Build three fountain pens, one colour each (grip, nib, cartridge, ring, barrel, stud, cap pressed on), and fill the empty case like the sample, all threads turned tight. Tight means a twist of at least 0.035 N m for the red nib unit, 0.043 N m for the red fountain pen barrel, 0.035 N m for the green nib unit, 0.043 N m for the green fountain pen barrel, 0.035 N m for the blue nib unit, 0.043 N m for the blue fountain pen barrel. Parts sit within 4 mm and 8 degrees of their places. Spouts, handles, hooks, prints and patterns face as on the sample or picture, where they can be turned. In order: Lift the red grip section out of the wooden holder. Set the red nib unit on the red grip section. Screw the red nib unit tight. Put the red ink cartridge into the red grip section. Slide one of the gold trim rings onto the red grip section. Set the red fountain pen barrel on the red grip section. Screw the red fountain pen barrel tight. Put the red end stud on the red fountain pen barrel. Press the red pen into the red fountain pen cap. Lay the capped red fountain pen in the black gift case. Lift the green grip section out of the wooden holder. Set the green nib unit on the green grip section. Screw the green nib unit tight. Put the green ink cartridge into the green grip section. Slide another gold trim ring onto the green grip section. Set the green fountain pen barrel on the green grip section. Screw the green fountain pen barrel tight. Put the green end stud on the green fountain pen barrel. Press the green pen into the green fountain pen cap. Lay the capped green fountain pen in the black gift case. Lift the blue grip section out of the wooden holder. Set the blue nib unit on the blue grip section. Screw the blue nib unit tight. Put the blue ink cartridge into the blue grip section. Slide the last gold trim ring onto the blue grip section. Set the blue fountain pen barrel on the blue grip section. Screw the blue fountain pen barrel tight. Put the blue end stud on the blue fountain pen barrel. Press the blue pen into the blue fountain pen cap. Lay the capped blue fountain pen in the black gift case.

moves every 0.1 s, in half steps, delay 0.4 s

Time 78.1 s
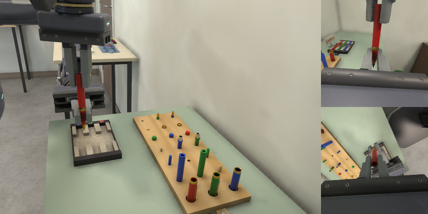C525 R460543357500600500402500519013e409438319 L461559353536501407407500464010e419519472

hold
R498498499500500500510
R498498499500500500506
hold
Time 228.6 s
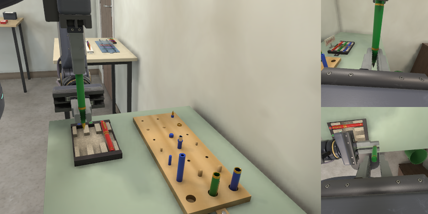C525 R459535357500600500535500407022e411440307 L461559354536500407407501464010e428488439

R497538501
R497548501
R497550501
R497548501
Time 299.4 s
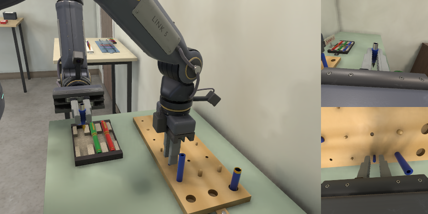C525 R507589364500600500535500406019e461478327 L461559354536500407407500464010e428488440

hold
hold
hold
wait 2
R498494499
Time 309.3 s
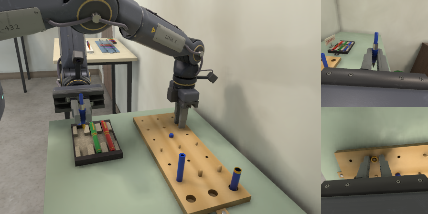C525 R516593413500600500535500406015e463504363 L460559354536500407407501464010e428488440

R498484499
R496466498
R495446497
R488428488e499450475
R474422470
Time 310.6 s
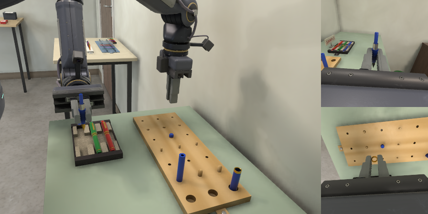C525 R506566400500600500535500406013e457475346 L460559354536500407407501464010e428488440

R437454432
R432458430
R429466431
R425472433
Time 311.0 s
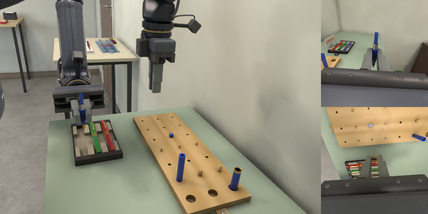C525 R494553385501600500535500406013e447459332 L460559354536500407407501464010e428488440

R425478440
R425486449
R435496464
R449508478
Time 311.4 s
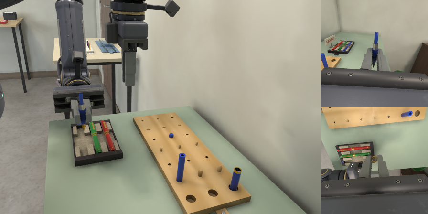C525 R479545370501600500535500406013e433448319 L460559354535500407407501465010e428488440

R468516489
R485520495
R494516499
hold
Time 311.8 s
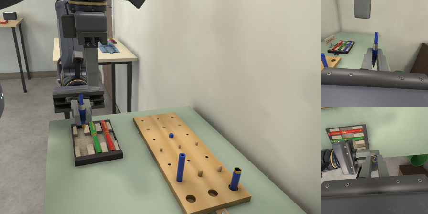C525 R463542359500600500535500406013e418442309 L460559354536500407407501464010e428488440

hold
hold
R500500500
R500504500
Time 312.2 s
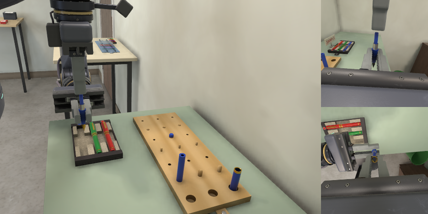C525 R459546357500600500535500406013e417442309 L461559354536500407407501464010e428488440

R497510501
R497518501
R497522501
R497522501
hold
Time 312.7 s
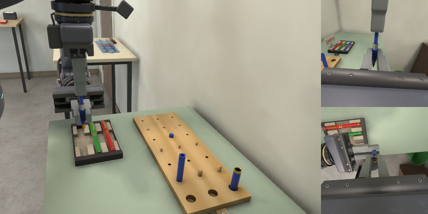C525 R460546357500600500535500406013e418442309 L461559354536500407407501464010e428488440

R498502499
hold
hold
hold
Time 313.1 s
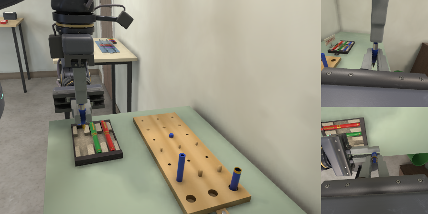C525 R459551357500600500535500406013e421443310 L461559354536500407407501464010e428488440

R497500501
R497502501
R497506501
R497508501
R497510501
R497496501
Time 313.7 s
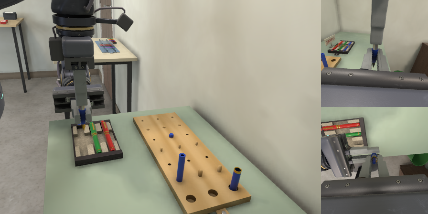C525 R459552357500600500535500406013e421443310 L461559354536500407407501464010e428488440

L498494499
hold
hold
hold
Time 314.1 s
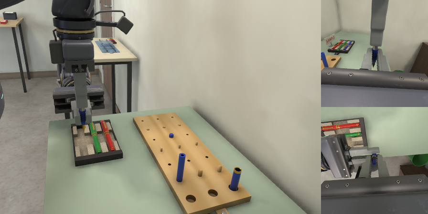C525 R459553357500600500535500406013e422443311 L461560354536501407407500464010e428488440

hold
R498494499
R498490499
hold
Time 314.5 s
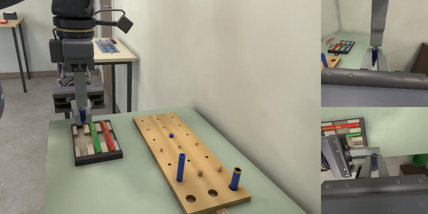C525 R459552357500600500535500406013e421443311 L461559354536500407407501464010e428488440

hold
R497498501
hold
hold
hold
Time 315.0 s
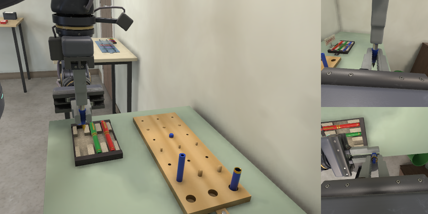C525 R459551357500600500535500406013e421443310 L461559354536500407407501464010e428488440

R497500501
R497502501
R497504501
R497506501
R497510501
R497510501
R498510499
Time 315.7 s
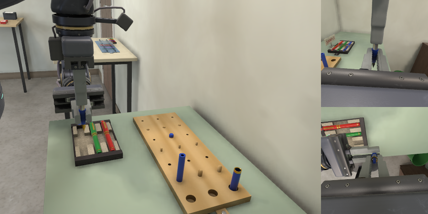C525 R459552357500600500535500406013e421443311 L461559354536500407407501464010e428488440

R498510499
hold
R497502501
hold
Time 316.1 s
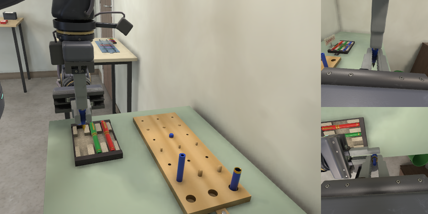C525 R459554357500600500535500406013e422443311 L461559354536500407407501464010e428488440

hold
R498498499500500500513
hold
hold
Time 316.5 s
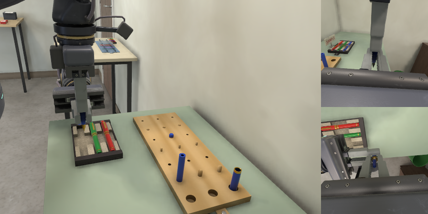C525 R459555357500600500535500406013e423444312 L461559354536500407407501464010e428488440

R497498501
hold
hold
hold
R497492501
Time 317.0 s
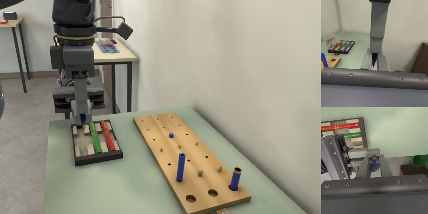C525 R459555357500600500535500406027e423444312 L461559354536500407407501464010e428488440

R497482501
R497462501
R498444499
R504444500
R513452500
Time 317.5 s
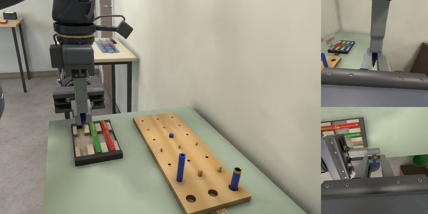C525 R459554357500600500535500406026e423443312 L461559354536500407407501464010e428488440

R537470496
R563486493
R581506492
R588526491
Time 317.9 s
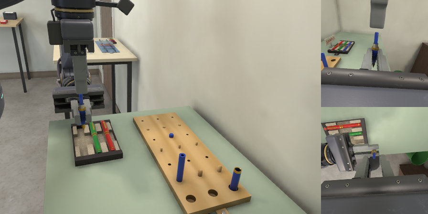C525 R460543357500600500535500406026e417441309 L460559354536500407407501464010e428488440

R589542489
R587554490
R581558492
R579562491
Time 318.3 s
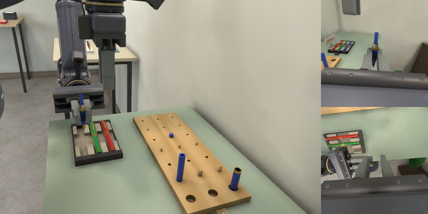C525 R475542355499600500535500406026e422443310 L461559354536500407407501464010e428488440

R578566491
R574568493
R561570494
R545574495
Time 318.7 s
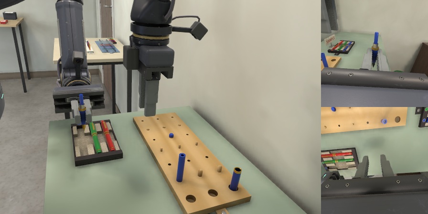C525 R494554353499600500535500406026e438452315 L461559354536500407407501464010e428488440

R526566497
R509550500
R499536502
R496526503
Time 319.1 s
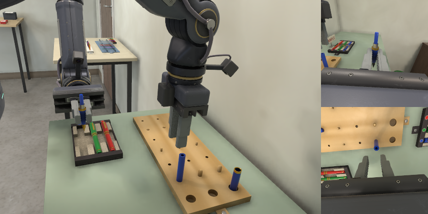C525 R510570351499600500535500406026e452465319 L461559354536500407407501464010e428488440

R497514501
hold
hold
hold
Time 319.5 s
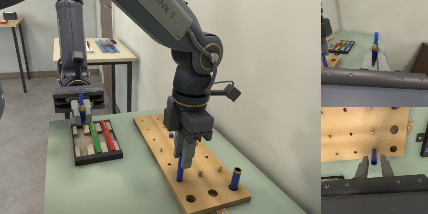C525 R512581351499600500535500406026e458473321 L461559354536500407407501464010e428488440

hold
hold
R496498503
hold
hold
R497498501500500500474
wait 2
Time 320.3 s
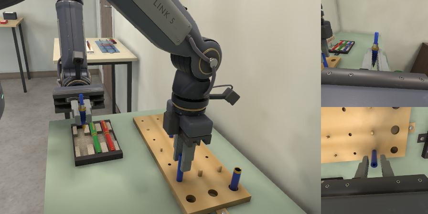C525 R512582351500600500535500406026e459474321 L461559354536500407407501464010e428488440

hold
hold
hold
hold
R497490501
